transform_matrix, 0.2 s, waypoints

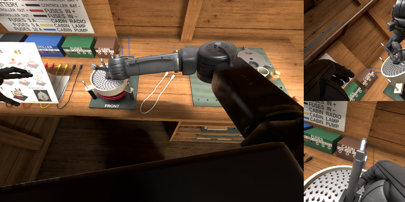R 560 129 968, 10 48 -87, 98 -19 0, 13, tips 14 22 104, 13 57 105, 6 38 53, -9 36 47, -18 35 43. L 419 362 1101, 37 -21 -91, -79 45 -42, 81, tips 13 10 103, 18 -89 104, 3 -90 105, -11 -90 102, -24 -88 86. Base. Camera 119 -7 1445, 49 -8 -87, -15 -99 0
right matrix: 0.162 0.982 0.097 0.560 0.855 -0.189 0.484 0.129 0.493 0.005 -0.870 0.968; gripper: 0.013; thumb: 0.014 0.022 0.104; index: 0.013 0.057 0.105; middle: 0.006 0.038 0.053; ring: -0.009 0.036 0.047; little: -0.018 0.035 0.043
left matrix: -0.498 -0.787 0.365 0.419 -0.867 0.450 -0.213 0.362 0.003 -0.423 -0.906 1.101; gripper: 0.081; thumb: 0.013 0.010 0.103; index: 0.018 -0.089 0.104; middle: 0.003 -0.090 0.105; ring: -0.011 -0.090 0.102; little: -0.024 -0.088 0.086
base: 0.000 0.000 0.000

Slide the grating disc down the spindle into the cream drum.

right matrix: 0.162 0.982 0.098 0.560 0.854 -0.189 0.485 0.129 0.494 0.005 -0.869 0.964; gripper: 0.000; thumb: 0.015 0.038 0.100; index: 0.015 0.041 0.101; ring: -0.009 0.037 0.047
left matrix: -0.498 -0.786 0.366 0.418 -0.867 0.451 -0.212 0.362 0.002 -0.422 -0.906 1.101
